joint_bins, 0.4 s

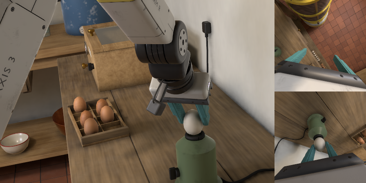R joints 6 28 7 106 -17 12 0, 726 -154 174, 57 11 -82, -19 98 1, 42. L joints 8 12 0 99 -10 68 -4, 539 262 283, 0 0 -100, 0 100 0, 110. Camera -31 -561 589, 75 54 -37, 55 -83 -11

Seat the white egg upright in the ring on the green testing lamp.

128 129 127 128 128 127 128 174 128 128 128 128 128 128 128 255
